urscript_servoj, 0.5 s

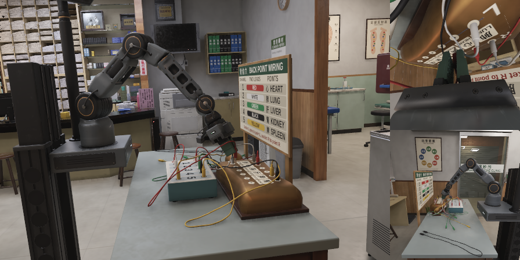R joints 25 40 99 -24 12 32, 568 -257 133, 41 -29 -87, 58 82 0, 10. Torso joints 546. Base. Camera 323 -1284 390, 11 98 -16, 99 -12 -6
servoj([0.4407, 0.6996, 1.7288, -0.4178, 0.2147, 0.5621])
rq_move(228)
set_torso([0.546])
set_base([0.000, 0.000, 0.0000])

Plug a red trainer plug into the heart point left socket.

servoj([0.4387, 0.7219, 1.7278, -0.4649, 0.1992, 0.6117])
rq_move(255)
set_base([0.000, 0.000, 0.0003])
